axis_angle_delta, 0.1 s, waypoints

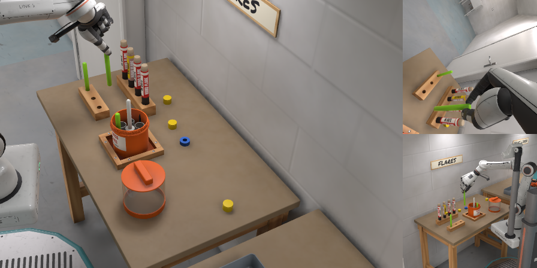R 432 323 323, 46 12 -88, -25 97 0, 1, tips 22 52 176, 22 84 178, 9 64 90, -14 60 80, -31 59 72. Camera 409 -1142 1192, 18 74 -65, 98 -20 5

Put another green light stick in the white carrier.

position: 4.5 -8.4 3.5; rotation: -0.07 -0.02 -1.00 11.1; gripper: 0.0; thumb: 0.1 0.8 -0.2; index: 0.1 -0.7 -0.2; middle: 0.0 -0.1 0.1; ring: 0.0 0.0 0.0; little: 0.1 0.0 0.0
